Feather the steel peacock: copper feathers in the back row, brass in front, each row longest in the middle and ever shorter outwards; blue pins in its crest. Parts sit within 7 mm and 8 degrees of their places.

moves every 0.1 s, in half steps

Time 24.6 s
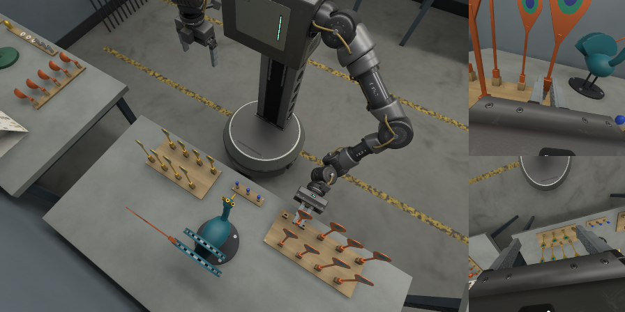C564 R468654418500600500580500440110e427574467 L544731296444500417417500556013e629691364

L409434497503502497500e469484468
L407420498e471476465
L411414500503504497500
L413410500504504495500
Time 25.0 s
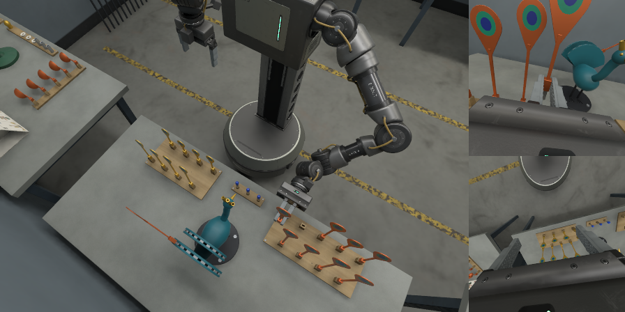C564 R468654418500600500580500440110e427574467 L526717296442504418418501558013e623688358

L416406497502504494500
L417408499502504492500
L415408499501504490500
L415410501498504487500
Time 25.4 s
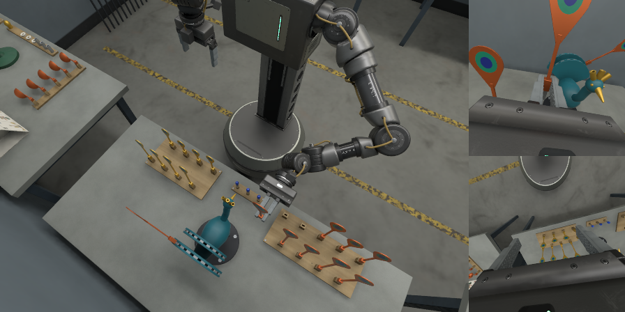C564 R468654418500600500580500440110e427574467 L510699295441508420420505560013e616683352

L413414500496504484500
L408420501493504481500
L404428502490506478500e423468464
L402442501486506475500e416470468
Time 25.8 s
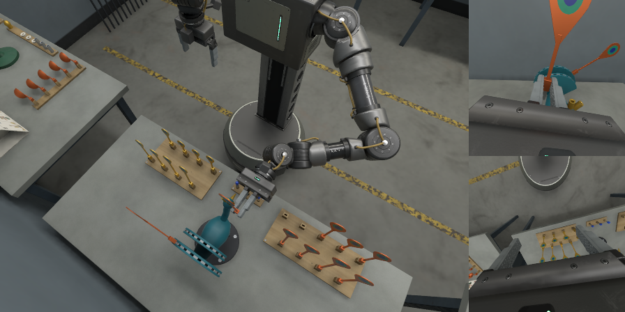C564 R468654418500600500580500440110e427574467 L492684295440512421423519561013e603678345

L400454501485506473500
L401472503482506470500
L406484502479506471500
L410500503475506470500
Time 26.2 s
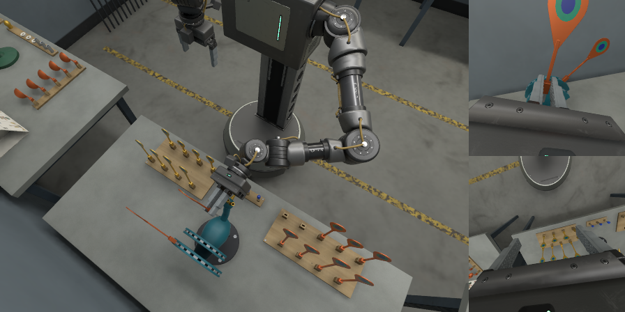C564 R468654418500600500580500440110e427573467 L472679295439513422432542560013e585674341

L415510501475504470500
L418524502473504470500
L423532501473504471500
L427542500472504473500e417488507
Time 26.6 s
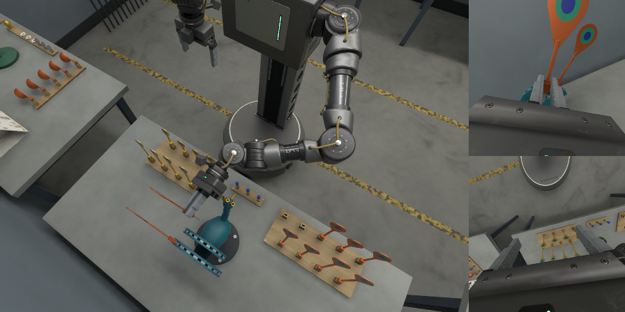C564 R468654418500600500580500440110e427573467 L457684296440511421444565552013e568672341

L430550499472502473500e412480510
L435558496472500473500e406476515
L438564493472498475500e405490527
L444566486473498478500
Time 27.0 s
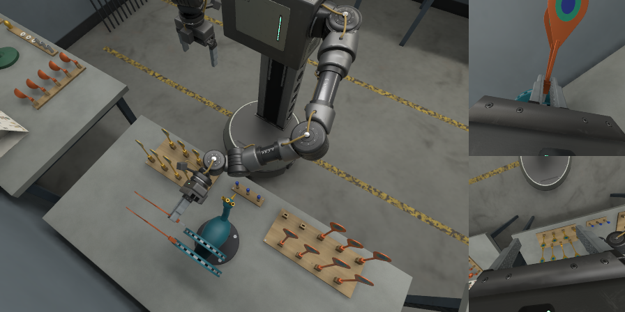C564 R468654418500600500580500440110e428574467 L445694295441507419456580540013e550668345

L450564479474498482500
L459550470479498488500
L469534464486498492500
L479516465493498496500
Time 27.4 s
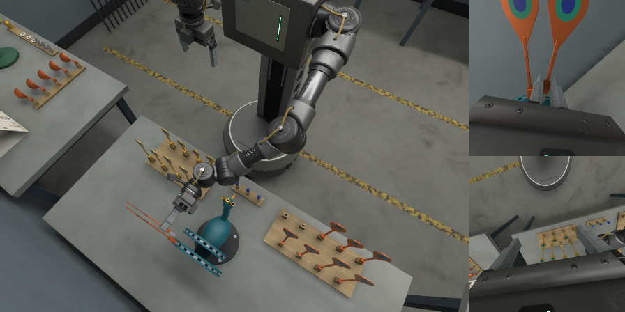C564 R468654418500600500580500440110e427574467 L436704289442500418463589526013e535674354

L488508476
L498502487
L502500492502498501500
L502500499
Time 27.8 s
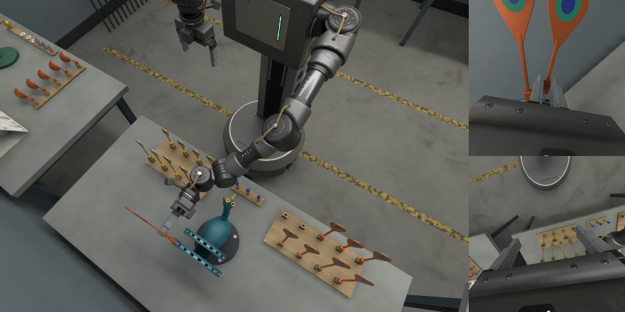C564 R468654418500600500580500440110e427574467 L434705285443500418464590525013e532676357

hold
hold
L497496503499502502500
L494494507
L492494506499504502500
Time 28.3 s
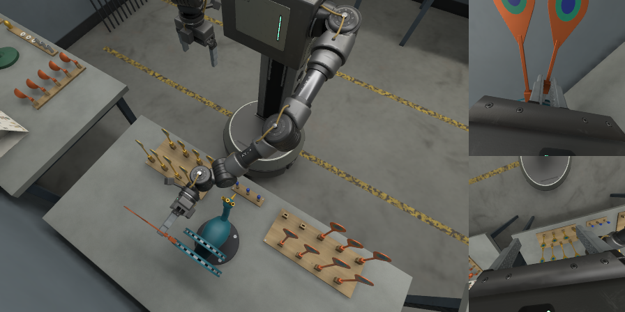C564 R468654418500600500580500440110e427574467 L434704286443500418464590525013e531676357

L495496505
L497498503
hold
hold
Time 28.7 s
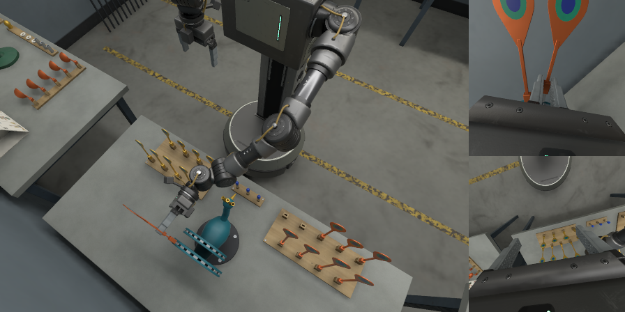C564 R468654418500600500580500440110e427574467 L433704287442499419464590525013e531675357

hold
L502498499500502500500
L505500497
L510502494
L512506495
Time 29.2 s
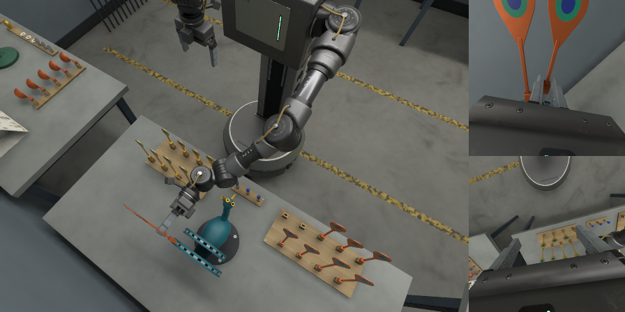C564 R468654418500600500580500440110e427574467 L434704286441500419464590526013e532675356

L515508490
L518508488
L520510487
L517508490
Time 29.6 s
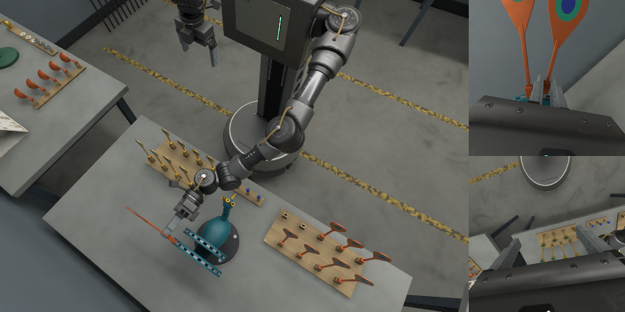C564 R468654418500600500580500440110e427574467 L437706284441500419464590526013e534676355

L515506492
L510504494
hold
hold
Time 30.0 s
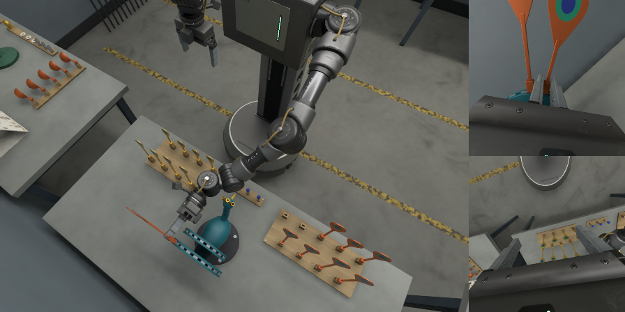C564 R468654418500600500580500440110e427574467 L439707283441499419464590526013e536677354

L502500499498500499510
L502500501498500499505
hold
L500500500
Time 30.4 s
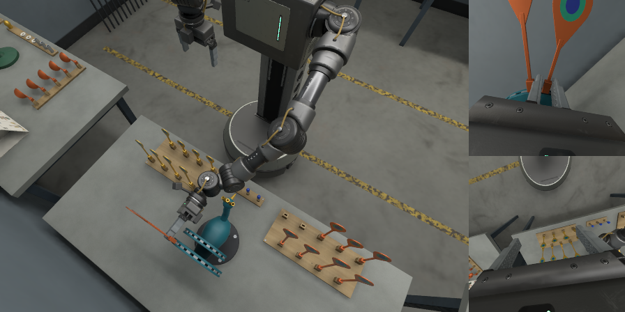C564 R468654418500600500580500440110e427574467 L439707283441499419465590525018e536677354

L501500502
L504500507
L512500518
L522498531
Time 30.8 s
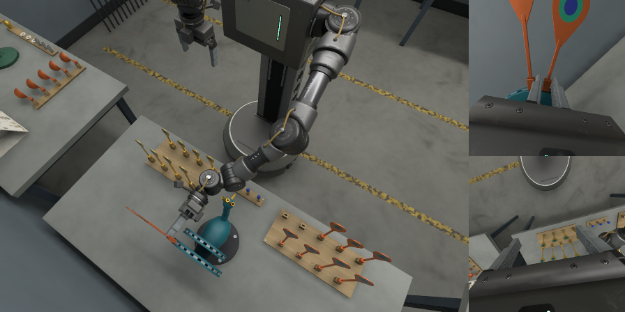C564 R468654418500600500580500440110e427574467 L440707284441499419464590525018e537676353

L532500547502500501512
L542498564507498504500
L548498578514498508500e552474469
L555500584521498512500e548468470
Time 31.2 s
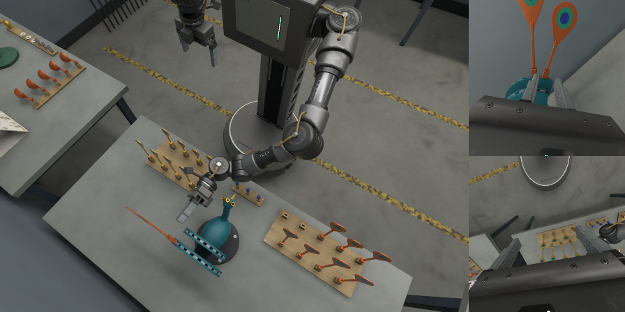C564 R468654418500600500580500440110e427574467 L449707298441502419461587531030e546673348

L560504580525496513500
L567510573529494515500
L569514563532494518500
L571518551532492518500
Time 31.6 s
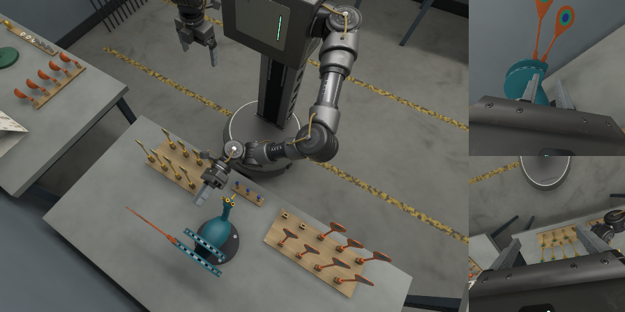C564 R468654418500600500580500440110e427574467 L460709310443512419453577544030e555670343

L573522542532492519500
L577524530532492519500
L579526522532490519500
L584530513532490518500
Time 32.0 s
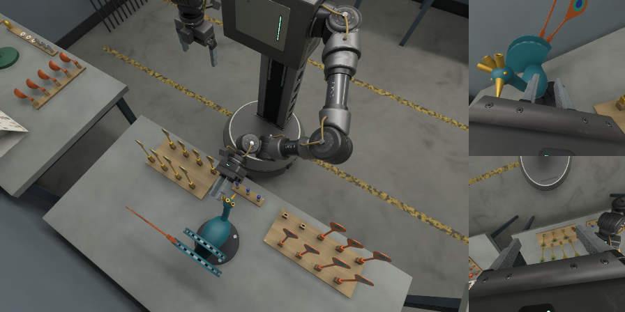C564 R468654418500600500580500440110e427574467 L477714317446524419441557557030e565671341

L584532505531490517500
L588532496528490518500
L588534490528490518500e609516506
L590536482529490516500
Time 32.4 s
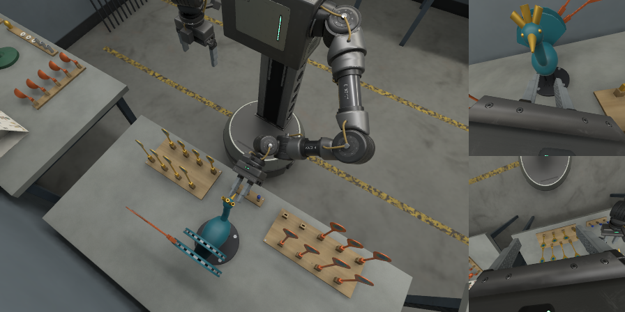C564 R468654418500600500580500440110e427574467 L492720317448532421432540562030e583674341

L593536474527490516500
L594536469525490515500
L594538460525490515500
L594538454523490515500
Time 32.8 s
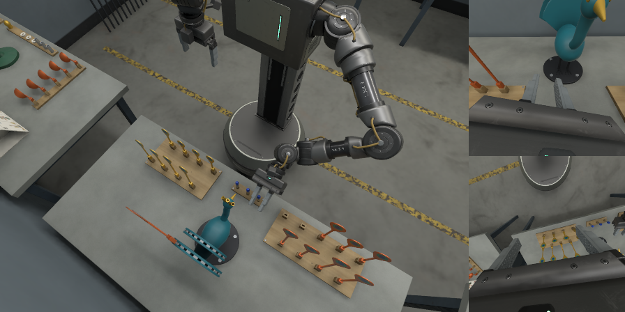C564 R468654418500600500580500440110e427573467 L512728309449541424424519562030e605672344

L594538448521490514500
L589538442519492514500e566472517
L585538437515492513500e554474515
L575536434512494510500
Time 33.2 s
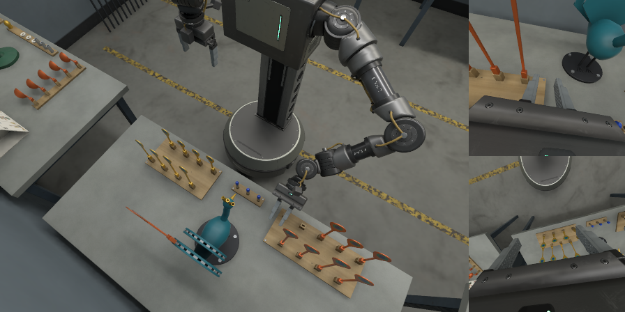C564 R468654418500600500580500440110e427573467 L529735298450545427419505559030e619667347

L560534436510494507500
L537530444507496504500
L514526450503496503500
L494524457
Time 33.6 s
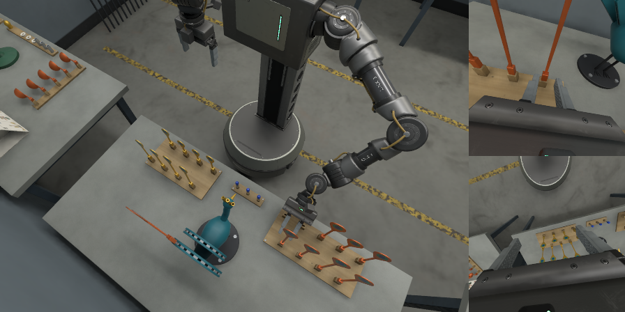C564 R468654418500600500580500440110e427573467 L536741287450547427417500556030e621667348

L480522461
L479518471
L485512481
L494506490
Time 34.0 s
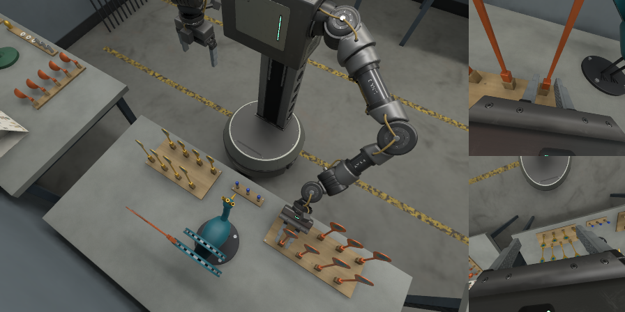C564 R468654418500600500580500440110e427573467 L532744281450547427417500556030e615670347

hold
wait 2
L500500500500500500478
hold
hold
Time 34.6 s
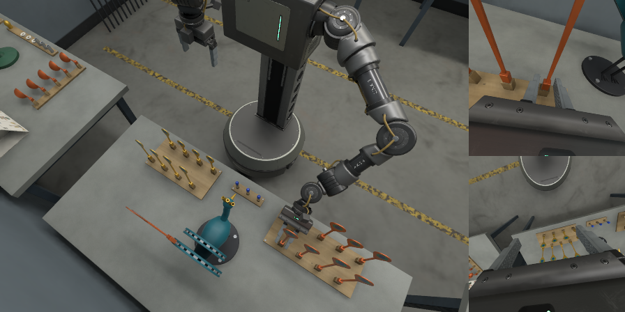C564 R468654418500600500580500440110e427573467 L532744281450547427417500556021e614671346

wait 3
L499498502500500500495
hold
L500494500
L500486500
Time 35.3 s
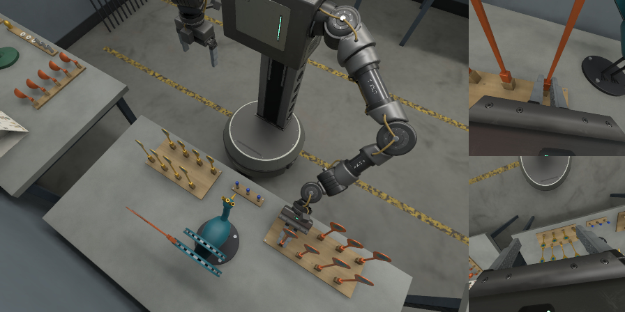C564 R468654418500600500580500440110e427573467 L532744281450547427417500556013e615671346

L500476500
L499466502
L499462502
L500466500
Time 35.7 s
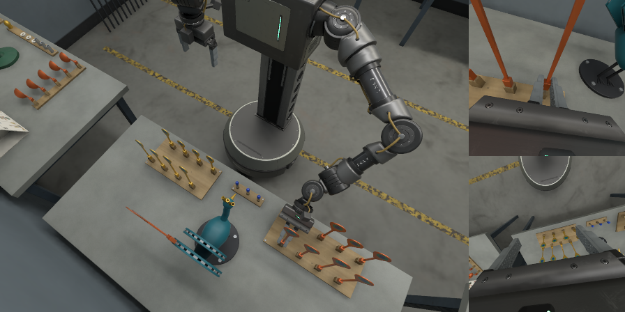C564 R468654418500600500580500440110e427573467 L532739281450547427417500556013e617668346

L500478500
L500488500
hold
hold
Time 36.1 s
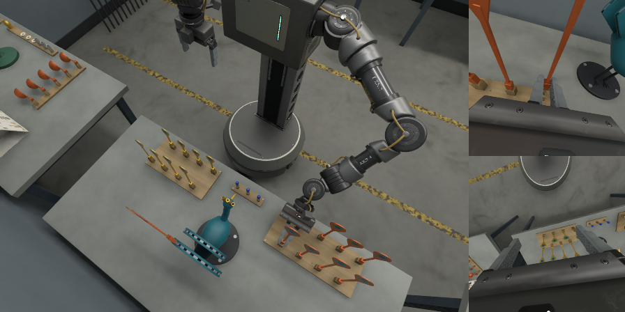C564 R468654418500600500580500440110e427573467 L532736281450547427417500556013e618666346

hold
L490494499
L480486496
L462468493e477482485
L448450492502502501500e474474482
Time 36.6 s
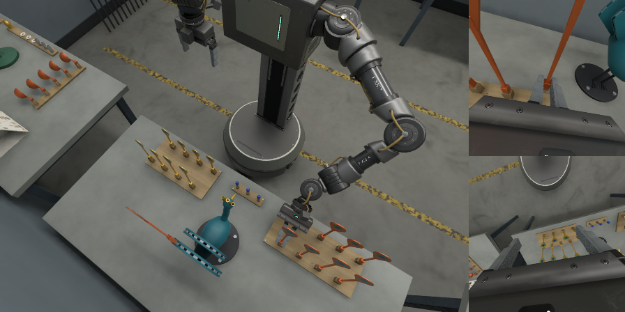C564 R468654418500600500580500440110e427574467 L530735281450547427417500556013e616665345

L435424494
L432408497504502499500
L429400503
L427398502501502498500
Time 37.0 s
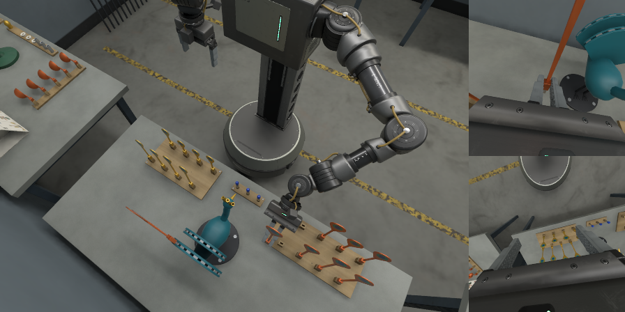C564 R468654418500600500580500440110e427574467 L516718280449548429418499557013e610658342

L425400501499502496500
L420404496498500493500
L414410494494500490500e415450478
L407418492491500487500
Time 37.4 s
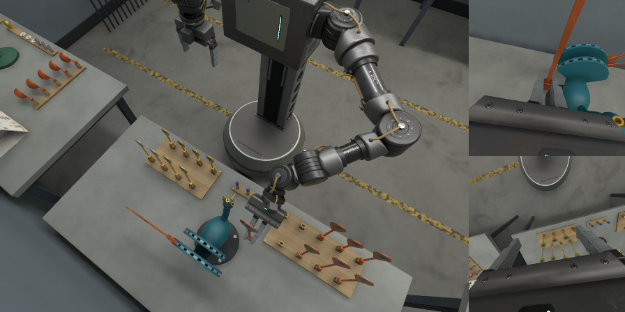C564 R468654418500600500580500440110e428574467 L503701279450549429419502558013e598650338

L401428490488500484500
L395438491488500484500
L391452490486500484500
L387462489485498485500
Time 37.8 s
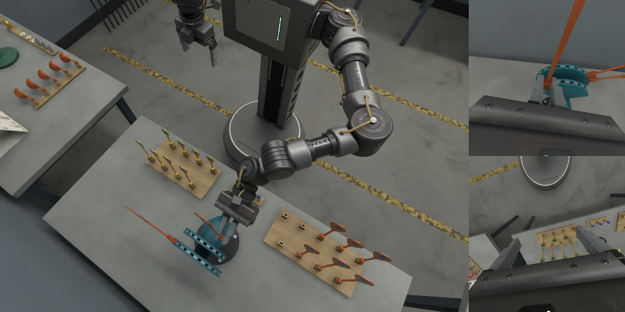C564 R468654418500600500580500440110e428574467 L480687277456549425420516558013e575642336

L388478491485498487500
L395490491488498490500
L409504491491500493500
L426510489
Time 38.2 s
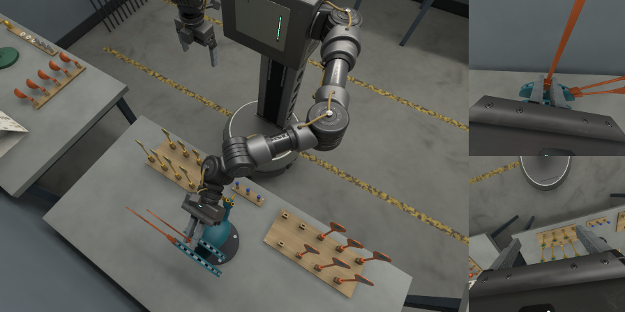C564 R468654418500600500580500440110e428574467 L460685275460546421421527555013e551642341

L451512490
L471508492498500501500
hold
hold
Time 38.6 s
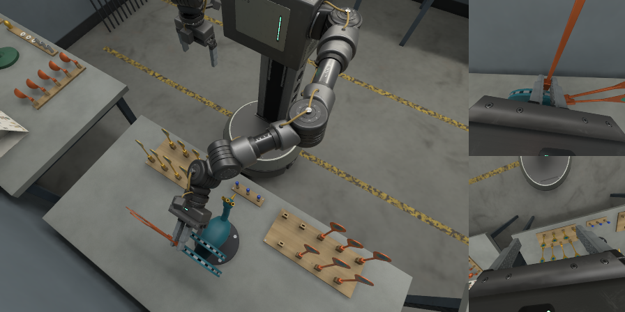C564 R468654418500600500580500440110e428574467 L452686274460545420421528555013e542643344

L502500501
hold
hold
L500500500502498501500
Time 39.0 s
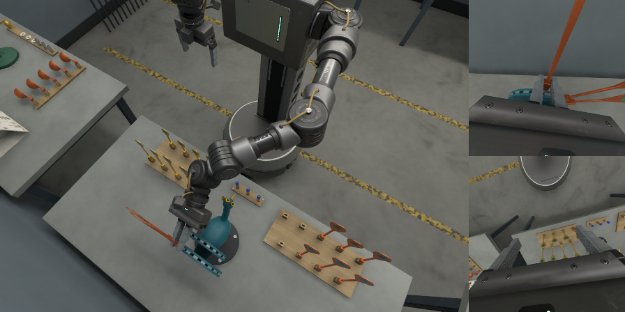C564 R468654418500600500580500440110e428574467 L453687274460545420421528555013e543643344

L502502501
L502508499
L504514499
L505518497
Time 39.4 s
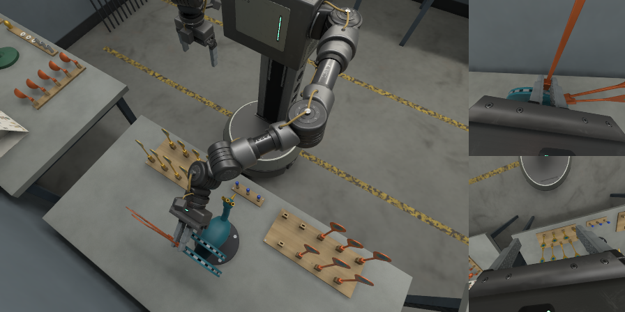C564 R468654418500600500580500440110e428574467 L453689273461545420420527554013e542644344

L507520498
L505522497
L505520497
L504516499
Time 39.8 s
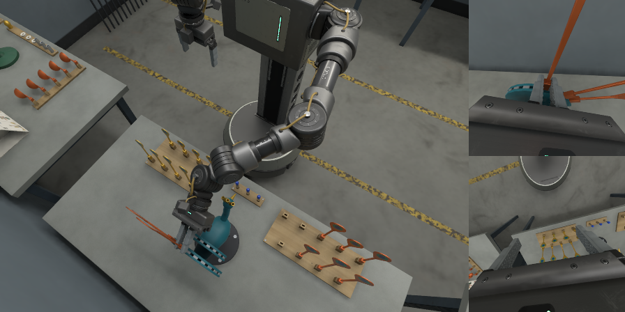C564 R468654418500600500580500440110e428574467 L454692273461545420420527554013e543647344

L504512499
L502506501500500500500
hold
L500500500
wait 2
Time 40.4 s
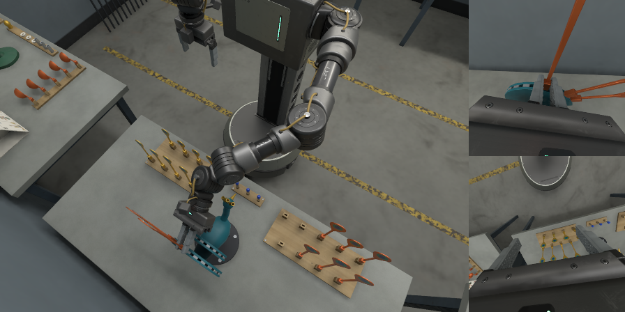C564 R468654418500600500580500440110e428574467 L454694272461545420420527554013e543647344

L500500500500500500510
L500500500500500500505
hold
hold
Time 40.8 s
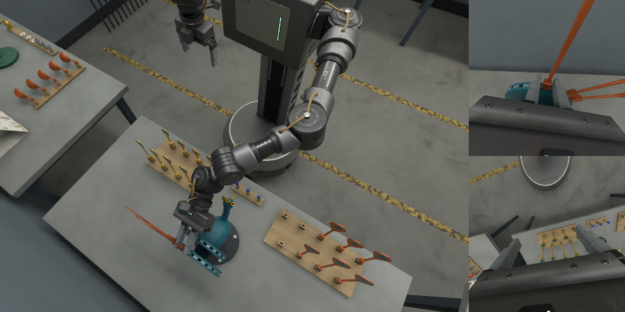C564 R468654418500600500580500440110e428574467 L454694272461545420421528554023e543647344

hold
hold
L503498505
L507494512
L512486524
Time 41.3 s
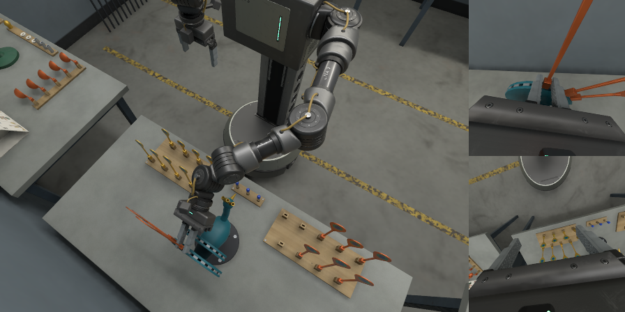C564 R468654418500600500580500440110e428574467 L455694273461545420421527554018e544647343

L519478535
L538472542500500500512
L558470544499500502500
L582474540501500504500
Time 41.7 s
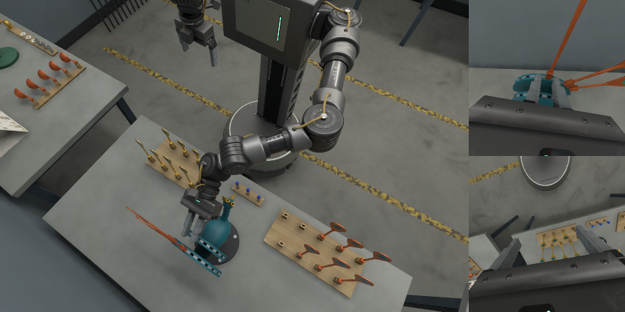C564 R468654418500600500580500440110e428574467 L462689281461545420420527554029e553644340

L601482533500500508500
L613496528500500508500e621496483
L615510527501500511500e626502488
L616522525501500511500
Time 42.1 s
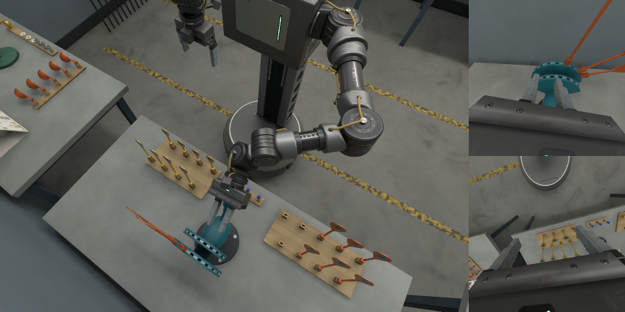C564 R468654418500600500580500440110e427573467 L482687287458542420419523554030e576644336

L614532524502500509500
L612540524502500509500
L608546522502500509500
L606550522501500511500
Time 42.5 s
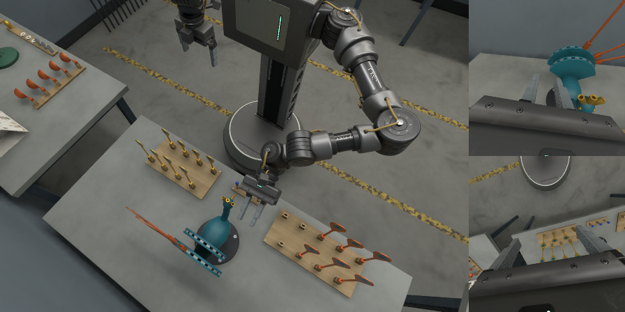C564 R468654418500600500580500440110e427574467 L501693291456541420418518554030e600647338

L604552521501500511500
L603556519502500509500
L601558516502502509500
L599558516502502509500
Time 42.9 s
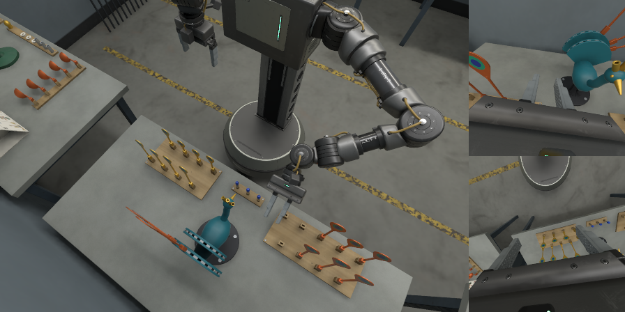C564 R468654418500600500580500440110e427574467 L524705295453539421417511555030e621653345

L599560516502502509500
L599562511502500507500
L599564510502500507500
L598564507502500507500
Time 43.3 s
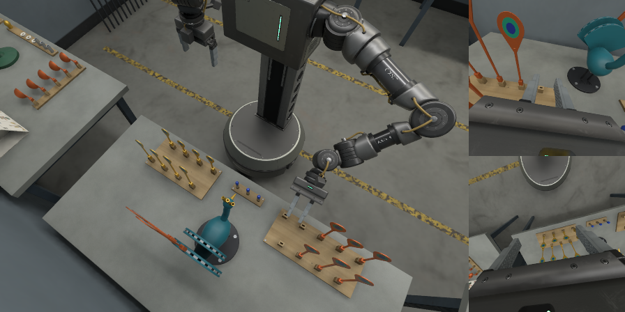C564 R468654418500600500580500440110e427574467 L541716298451538422417507555030e634657353

L598566505502502507500e539504530
L598566499
L595566494501500504500
L586564489503500503500
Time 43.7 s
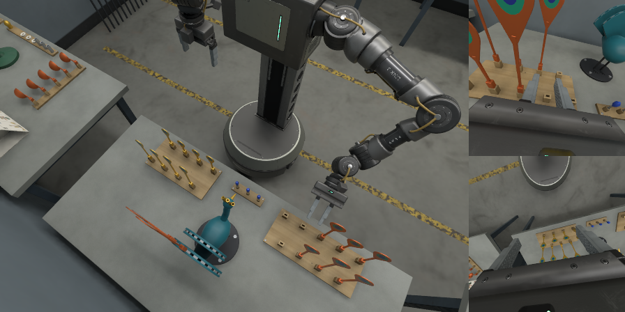C564 R468654418500600500580500440110e427574467 L562730298449537423417502556030e641658359

L571556483503500503500
L550546477
L527538472
L504530466500500500500
